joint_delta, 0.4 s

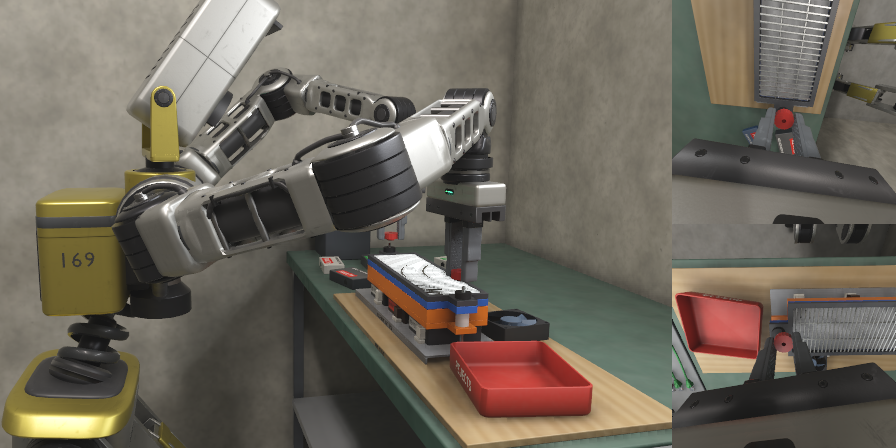R joints 114 47 -93 98 -72 102 -142, 437 -218 999, 0 1 -100, -23 97 1, 23. L joints 135 21 -121 93 131 -79 141, 431 83 998, 0 0 -100, -100 10 0, 25. Torso joints 302. Base. Camera 89 -1013 1195, 21 96 -16, 98 -21 1

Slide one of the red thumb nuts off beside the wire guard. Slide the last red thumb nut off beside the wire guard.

R491448509501506486547477 L480441522460509502526475 B500500500
